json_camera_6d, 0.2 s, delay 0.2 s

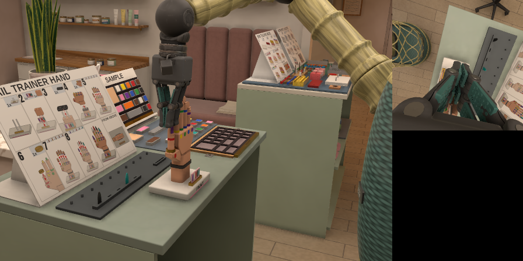R -62 -26 992, -7 98 21, -92 -14 37, 1. Camera 481, 2 -95 -30
{"arm": {"position": [-0.062, -0.026, 0.992], "rotation": [-0.394, 0.164, -0.904, -0.917, -0.141, 0.374], "gripper": 0.001}}

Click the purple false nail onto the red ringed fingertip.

{"arm": {"position": [-0.062, -0.030, 0.994], "rotation": [-0.393, 0.144, -0.908, -0.917, -0.135, 0.375], "gripper": 0.000}}
